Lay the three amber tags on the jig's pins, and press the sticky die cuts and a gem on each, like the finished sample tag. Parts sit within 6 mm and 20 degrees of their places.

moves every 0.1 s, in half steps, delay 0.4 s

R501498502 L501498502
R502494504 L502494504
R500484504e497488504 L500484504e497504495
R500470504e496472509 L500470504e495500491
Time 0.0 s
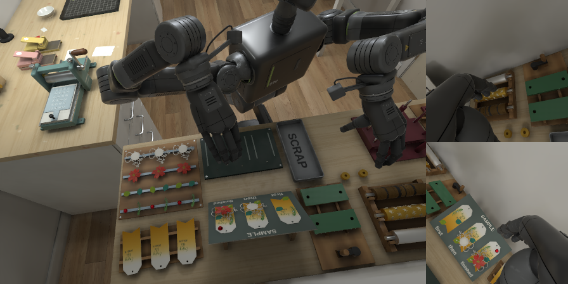C560 R498612316500600500548500412096t515488623i521606624m504606625r487607622l472604602e426609359 L584633317500600500452500588096t515512623i521394624m504394625r487393622l472396602e638599382

R500458504497500499500e495458512 L498458505497500499500e493490495
R501450506e495448516 L500450504e490482499
R500448504e497444515 L502448504e488476499
R501452502e498446513 L501452502e488476499
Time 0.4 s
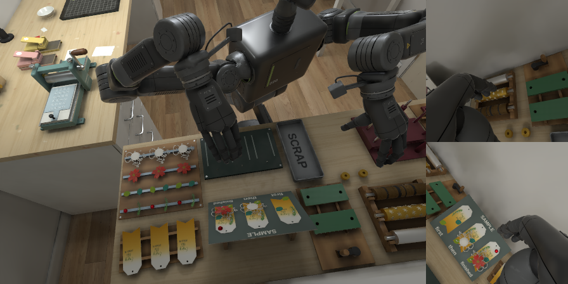C560 R498610316500600500548500412096t515488623i521606624m504606625r487607622l472604602e426608360 L584631317500600500452500588096t515512623i521394624m504394625r487393622l472396602e638599381

R503454501e497448511 L501456502e489472501
R503458501e496450509 L503460501e492472502
R503458501e496450509 L503458501e492470502
R503456501e498450508 L503456501e489468501
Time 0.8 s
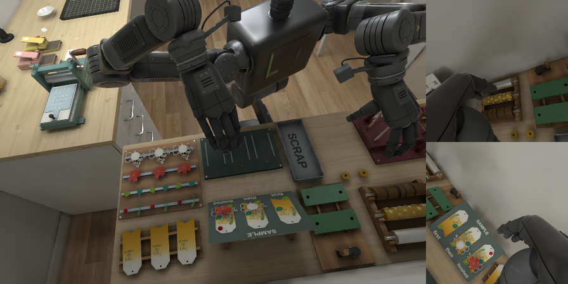C560 R498600317501600499548499412096t515488623i521606624m504606625r487607622l472604602e426597363 L584620317500600499452501588096t515512623i521394624m504394625r487393622l472396602e637596381

R503456501e499452507 L503458501e491470500
R503458501e498456505 L503460501e491472500
R503458501e498454505 L503460501e491472500
R503458501500500500500e497454504 L503460501e493472499
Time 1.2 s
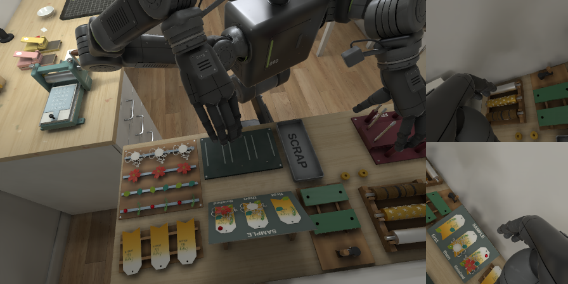C560 R498590316501600499548499412096t515488623i521606624m504606625r487607622l472604602e425585366 L584611317500600499452501588096t515512623i521394624m504394625r487393622l472396602e635590381

R503456501e497452504 L502458499e490470499
R503456501e499452503 L502456499501500502500e489470497
R502456499e499452503 L503456501e491472496
R504456498e499452503 L503458501e491476496
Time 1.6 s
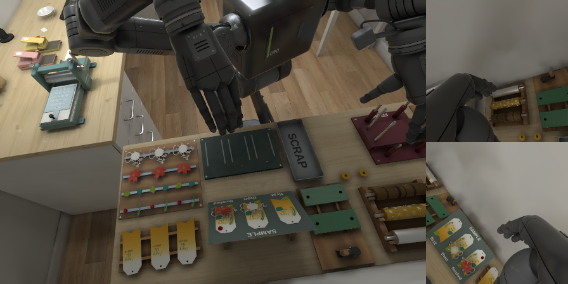C560 R498582316501600499548499412096t515488623i521606624m504606625r487607622l472604602e425574367 L584603317500600499452501587096t515512623i521394624m504394625r487393622l472396602e634583382

R504460500e498456501 L503462501e490478494
R503470501501500502500e496468497 L503472501e492486493
R503482501e498482496 L503482501e492500489
Le491508491
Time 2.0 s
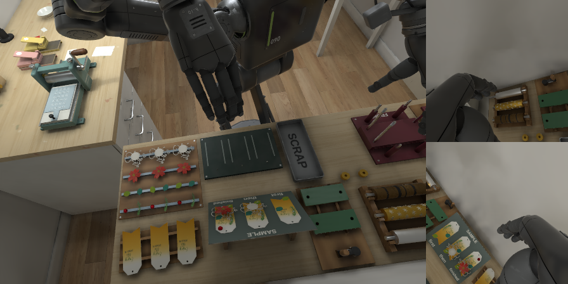C560 R498573316501600499548499412096t515488623i521606624m504606625r487607622l472604602e425564368 L584594317500600500452500588096t515512623i521394624m504394625r487393622l472396602e632577381

L501498502
hold
hold
hold
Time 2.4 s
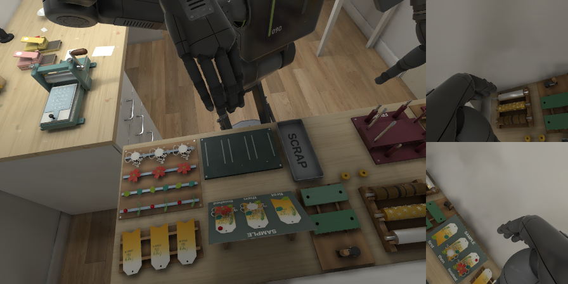C560 R498568316500600500548500412096t515488623i521606624m504606625r487607622l472604602e424556368 L584589317500600500452500588096t515512623i521394624m504394625r487393622l472396602e631575380

B499499500
B496493500
B492483501
B487473501
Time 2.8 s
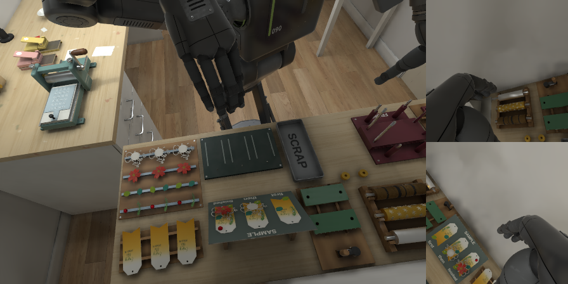C560 R498568316500600500548500412096t515488623i521606624m504606625r487607622l472604602e424556368 L584589317500600500452500588096t515512623i521394624m504394625r487393622l472396602e631576380

B483465501
B479458501
B477452501
B475449501
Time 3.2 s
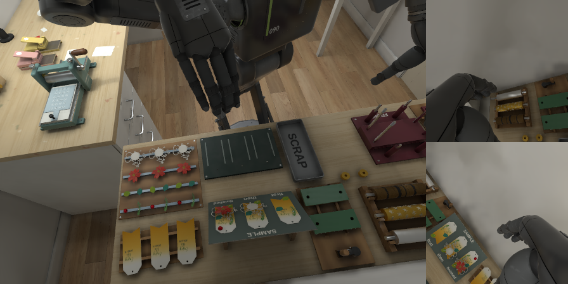C560 R495567315499600500548500413096t515488623i521606624m504606625r487607622l472604602e421556368 L581589317499600500451500587096t515512623i521394624m504394625r487393622l472396602e627576380

B474447502
B474448502
B476451501
B478455501
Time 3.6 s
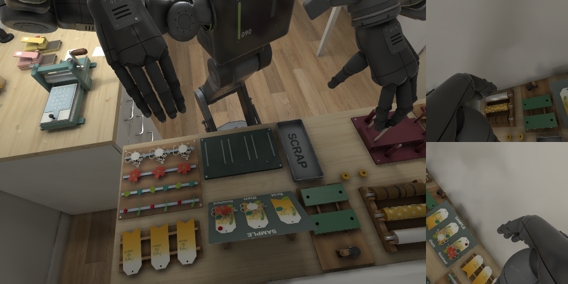C560 R472568314500600500549500413096t515488623i521606624m504606625r487607622l472604602e401556366 L558588316500600500451500587096t515512623i521394624m504394625r487393622l472396602e607575379

R508496502500500500500 B481460501
B485468501
B489477501
R509498500 B493486501
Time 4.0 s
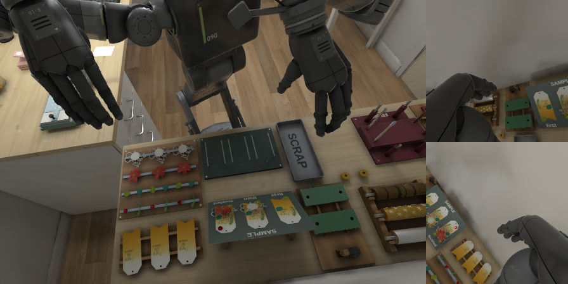C560 R447568313500600500549500413096t515488623i521606624m504606625r487607622l472604602e377555365 L533588314500600500451500587096t515512623i521394624m504394625r487393622l472396602e583576378

hold
hold
hold
hold
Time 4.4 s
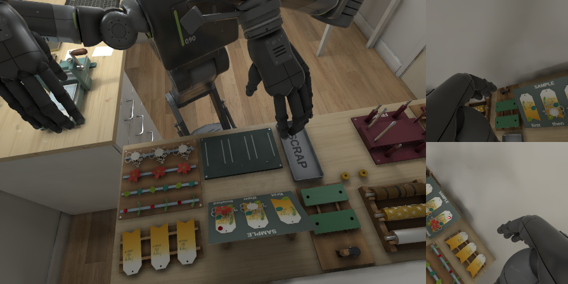C560 R433568312501600500549500413096t515488623i521606624m504606625r487607622l472604602e361555364 L520588314500600500451500587096t515512623i521394624m504394625r487393622l472396602e567576378

hold
hold
hold
L505498504500500500500
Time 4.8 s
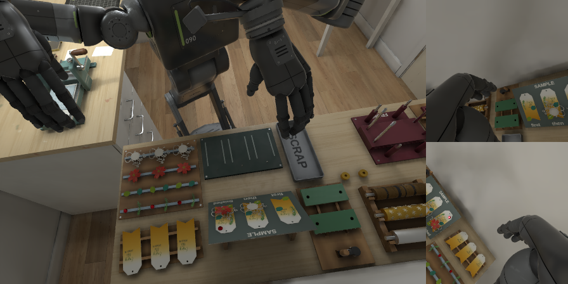C560 R435567312500600500549500413096t515488623i521606624m504606625r487607622l472604602e359555363 L521589314499600500450500587096t515512623i521394624m504394625r487393622l472396602e566576378

hold
hold
hold
Rm500497500
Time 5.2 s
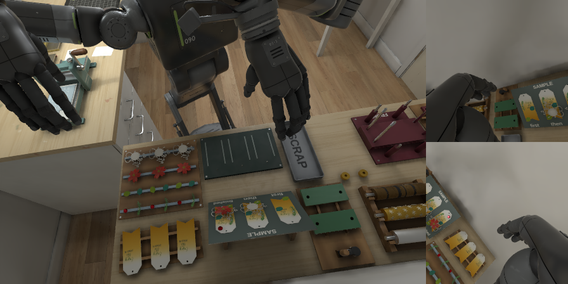C560 R433568311500600500549500413096t515488623i521606624m504606625r487607622l472604602e359556363 L519588314500600500451500587096t515512623i521394624m504394625r487393622l472396602e565576377

Ri498500500m500480498r500487501l500497502
Ri496500500m500453483r500460494l502476507
Ri495500500m502445459r502440468l506444494
Rm503462455r503451451l507440465
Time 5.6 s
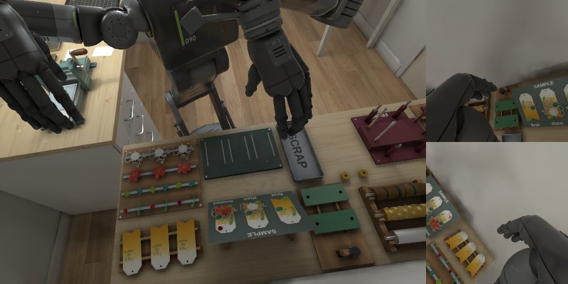C560 R434568312500600500549500413096t515488623i521606624m504606625r487607622l472604602e359556363 L520589314500600500451500587096t515512623i521394624m504394625r487393622l472396602e565576378

Ri498500500m502486469r503477455l504464454
Rl501493468
Rm500500496r500500492l500501486
Rr500500497
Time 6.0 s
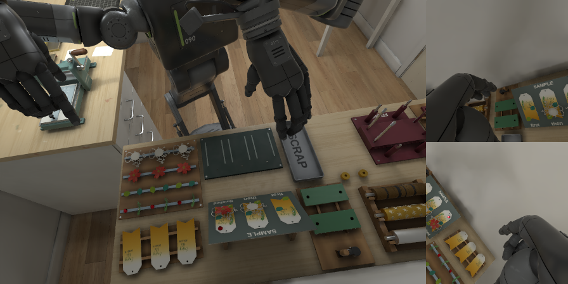C560 R433568312500600500549500413075t515488623i517605624m505550596r488551602l476559604e359556363 L520589314500600500451500587096t515512623i521394624m504394625r487393622l472396602e565576377

Rl501500497
R505500504503500496500
R508502507505502493500
R511504512510502490500e495506503
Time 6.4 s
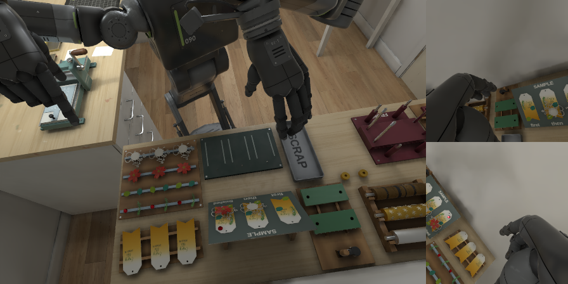C560 R433568312500600500549500413072t515488623i515605624m506544575r490540568l478539562e359556363 L520589314500600500451500587096t515512623i521394624m504394625r487393622l472396602e565576377

R515506515515504485500e495504507
R518506517518506479500e494510506
R521506523523506476500e493514504
R525504525528506471500e491516505
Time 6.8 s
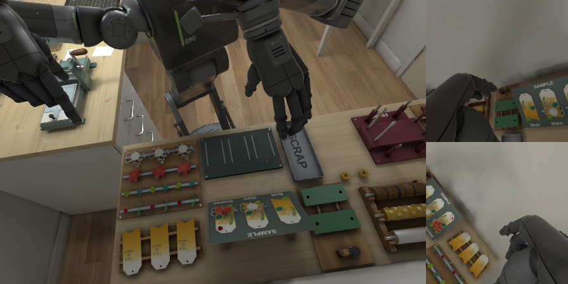C560 R434568312504600503549500413072t515488623i515606624m506544575r490540566l479539560e359557363 L520589314500600500451500587096t515512623i521394624m504394625r487393622l472396602e565576377

R529502528533508469500e491516505
R530496531539510463500e489520506
R533490532544512460500e488524504
R533484532550514457500e488526504
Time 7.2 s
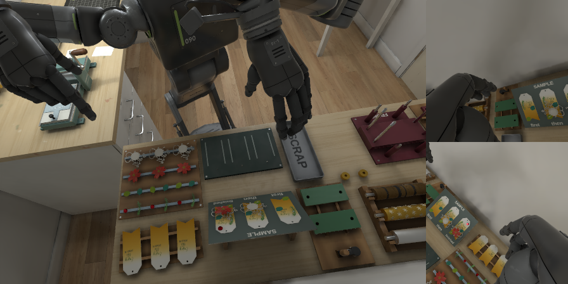C560 R439570317519597517546507411072t515488623i515606624m506544575r490540566l479539560e358558364 L520589314500600500451500587096t515512623i521394624m504394625r487393622l472396602e565576377

R534476529555516454500e488528504
R532468526561516453500e488528504
R529458521569516451500e490528503
R525448514575516450500e490528503
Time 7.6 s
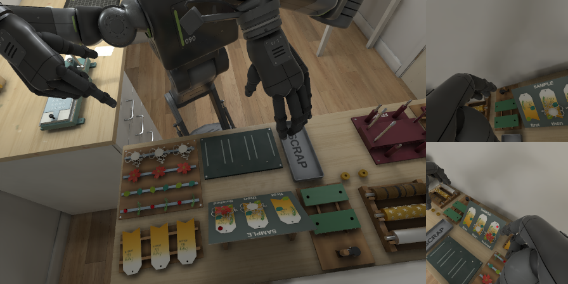C560 R446569324546579541543521412072t515488623i515606624m506544575r490540566l479539560e356561365 L520589314500600500451500587096t515512623i521394624m504394625r487393622l472396602e565576377

R518440504582516449500e491532500
R510436493587514451500e492536498
R503436480592512451500e494536497
R494436464599510451500e495530498
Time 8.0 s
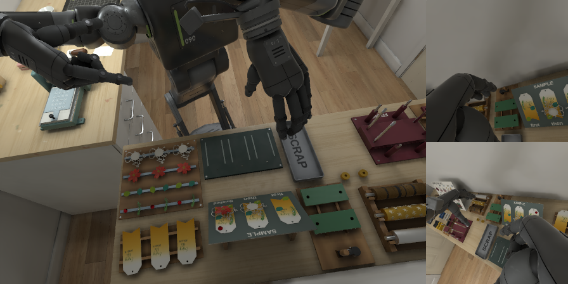C560 R453560329573532561544546423072t515488623i515606624m506544575r490540566l479539560e354567366 L520589314500600500451500587096t515512623i521394624m504394625r487393622l472396602e565576377

R487440450604506453500e495532496
R480450433609502453500e498532492
R476466422611498454500e500530491
R474484410614492455500e500526491
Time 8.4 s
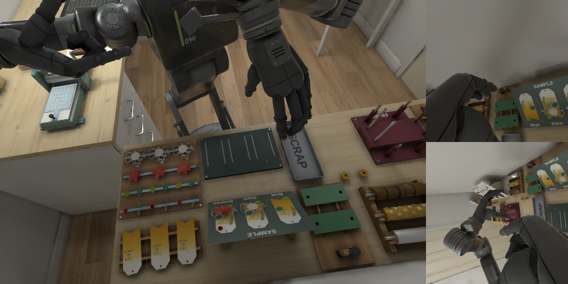C560 R455544326578465552559568456072t515488623i515606624m506544575r490540566l479539560e352574366 L520589314500600500451500587096t515512623i521394624m504394625r487393622l472396602e565576377

R475502402619488454500e501528488
R477522399621484455500e503530485
R483542400619480456500e503528485
R492564405619476456500e505520484
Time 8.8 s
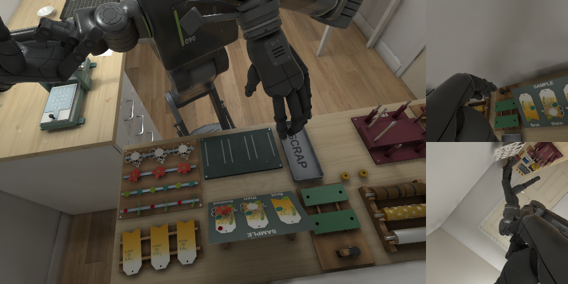C560 R449533309558418501581558510072t515488623i515606624m506544575r490540566l479539560e352580364 L520589314500600500451500587096t515512623i521394624m504394625r487393622l472396602e565576378

R502582410619476456500e506516481
R519600413619480463500e511512474
R543610420602492486500e519508463
R557610433581502511500
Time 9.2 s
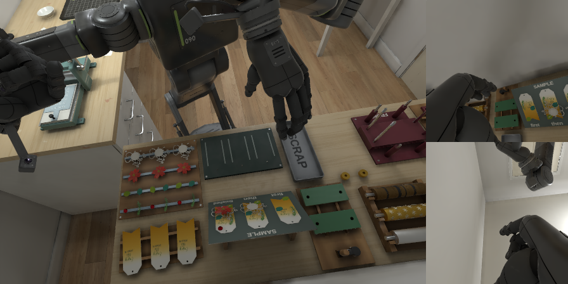C560 R443540285536432436587500549072t515488623i515606624m506544575r490540566l479539560e353586361 L520589314500600500451500587096t515512623i521394624m504394625r487393622l472396602e565576378

R561610453566502526500
R561608474561500533500
R552606490557498535500e527492461
R534602504555498534500e523486467 Le497496499
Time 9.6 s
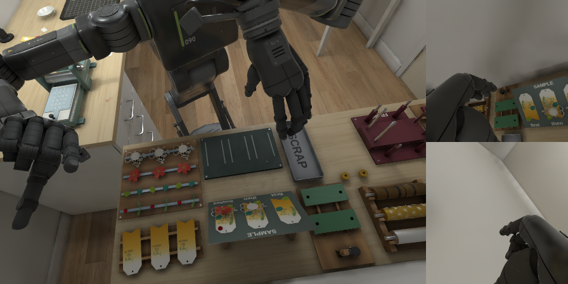C560 R449564265536491407578448535072t515488623i515606624m506544575r490540566l479539560e355589355 L520589314500600500451500587096t515512623i521394624m504394625r487393622l472396602e565576378

R512600514556498531500e515488478 Le497498499
R493594520555498530500
R481582528554498528500
R480570538550496525500
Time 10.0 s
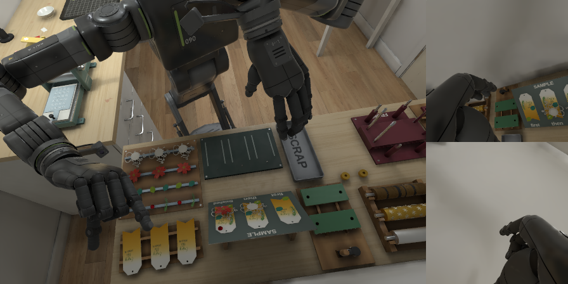C560 R460589260533540414589456514072t515488623i515606624m506544575r490540566l479539560e361588345 L520588314500600500451500587096t515512623i521394624m504394625r487393622l472396602e565576378

R481562544547494525500
R483552548544492522500
R484540550542492518500
R484532550539490518500
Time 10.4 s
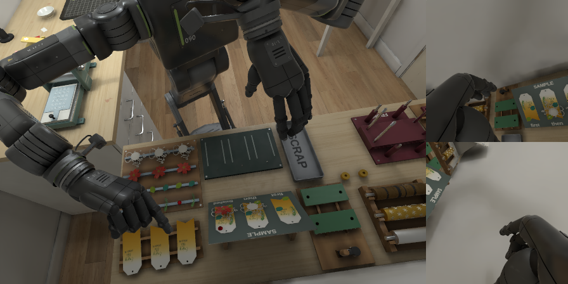C560 R458610265522575438596473501072t515488623i515606624m506544575r490540566l479539560e364587341 L520589314500600500451500587096t515512623i521394624m504394625r487393622l472396602e565575377

R484524550536490517500e507492492 Le496500500
R484518547530490513500e504490495
R484510543526490511500
R487506539524490510500
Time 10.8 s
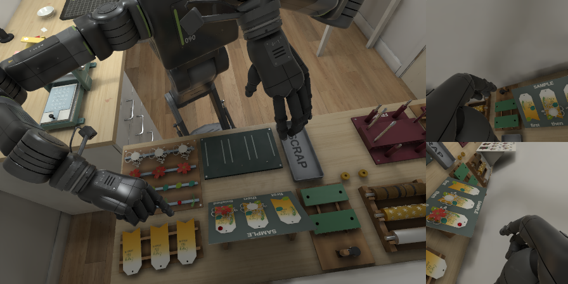C560 R453622276512593466599487500072t515488623i515606624m506544575r490540566l479539560e366587340 L520589314500600500451500587096t515512623i521394624m504394625r487393622l472396602e565575378

R488504533521492509500
R492500527517494507500
R493500522512494505500
R495498516508496502500
